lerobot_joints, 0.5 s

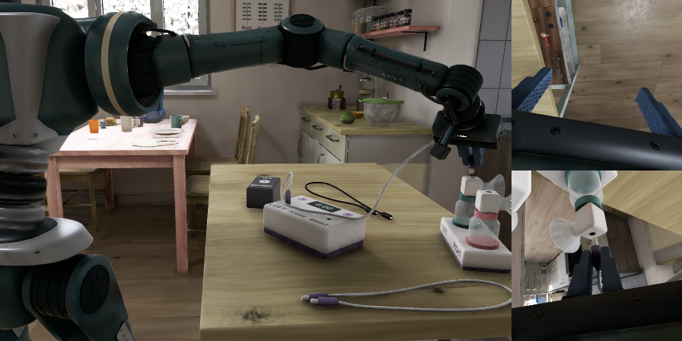R joints 110 58 101 57 -68 -72 -96, 239 -852 183, 62 -34 -71, 47 88 -1, 12. L joints 102 6 -86 88 -78 95 -98, 413 -50 251, 0 0 -100, 0 100 0, 110. Torso joints 447. Base. Camera -712 -595 374, 95 19 -24, 20 -98 1
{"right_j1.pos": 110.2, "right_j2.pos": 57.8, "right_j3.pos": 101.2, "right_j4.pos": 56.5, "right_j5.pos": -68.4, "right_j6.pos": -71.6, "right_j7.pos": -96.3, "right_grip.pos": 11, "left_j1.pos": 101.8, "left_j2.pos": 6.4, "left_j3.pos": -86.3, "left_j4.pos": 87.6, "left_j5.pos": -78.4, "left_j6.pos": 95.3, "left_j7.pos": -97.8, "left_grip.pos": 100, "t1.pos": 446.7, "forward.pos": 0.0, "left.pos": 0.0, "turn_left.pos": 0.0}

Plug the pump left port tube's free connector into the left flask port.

{"right_j1.pos": 109.4, "right_j2.pos": 58.6, "right_j3.pos": 102.2, "right_j4.pos": 55.5, "right_j5.pos": -68.2, "right_j6.pos": -71.0, "right_j7.pos": -96.5, "right_grip.pos": 0, "left_j1.pos": 101.8, "left_j2.pos": 6.4, "left_j3.pos": -86.4, "left_j4.pos": 87.6, "left_j5.pos": -78.4, "left_j6.pos": 95.3, "left_j7.pos": -97.8, "left_grip.pos": 100, "t1.pos": 446.7, "forward.pos": 0.0, "left.pos": 0.1, "turn_left.pos": 0.0}
